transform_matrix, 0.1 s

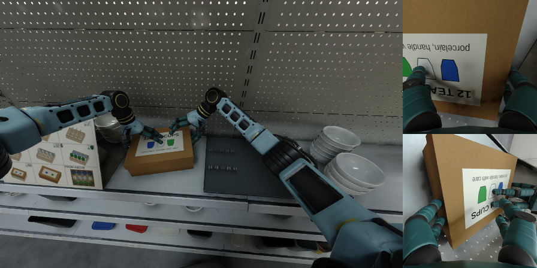R 591 4 113, -1 64 -77, 0 77 64, 99, tips 19 -57 131, 19 58 131, -19 58 131, -19 -57 131. L 589 184 83, -1 -16 -99, -1 99 -16, 112, tips 19 67 128, 19 -81 123, -19 -81 123, -19 67 128. Base. Head -8 42. Camera 138 -10 524, 73 -11 -67, -15 -99 0
right matrix: -1.000 0.002 -0.009 0.591 -0.004 0.771 0.637 0.004 0.008 0.637 -0.771 0.113; gripper: 0.099; thumb: 0.019 -0.057 0.131; index: 0.019 0.058 0.131; middle: -0.019 0.058 0.131; ring: -0.019 -0.057 0.131
left matrix: -1.000 -0.008 -0.008 0.589 -0.007 0.987 -0.162 0.184 0.010 -0.162 -0.987 0.083; gripper: 0.112; thumb: 0.019 0.067 0.128; index: 0.019 -0.081 0.123; middle: -0.019 -0.081 0.123; ring: -0.019 0.067 0.128
base: 0.000 0.000 0.000
head: -0.148 0.735

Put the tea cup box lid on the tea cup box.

right matrix: -1.000 0.002 -0.009 0.590 -0.004 0.768 0.640 0.003 0.009 0.640 -0.768 0.114; gripper: 0.096; thumb: 0.019 -0.053 0.132; index: 0.019 0.058 0.132; ring: -0.019 -0.053 0.132
left matrix: -1.000 -0.007 -0.002 0.589 -0.007 0.985 -0.172 0.185 0.003 -0.172 -0.985 0.083; thumb: 0.019 0.060 0.130; middle: -0.019 -0.082 0.123; ring: -0.019 0.060 0.131
